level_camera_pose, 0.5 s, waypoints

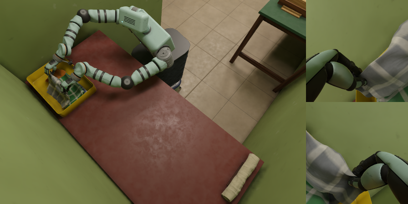R -684 1052 661, -36 86 -36, -61 -51 -61, 0, tips 14 33 105, 18 45 105, 5 42 106. L -559 1052 534, -36 86 -36, 61 51 61, 0, tips 13 -29 105, 18 -41 105, 3 -43 105. Base. Camera 1178, 1 91 40, 100 -1 0
R329763415464586464439449439000t500500500i500500500m500500500 L360763384464586464561551561000t500500500i500500500m500500500 B500500500

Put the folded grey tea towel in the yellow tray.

R333767419469590469436456436000t501517493i499489495m499492496 L364766388469590469563544564000t502480493i498514494m501506497 B500499500
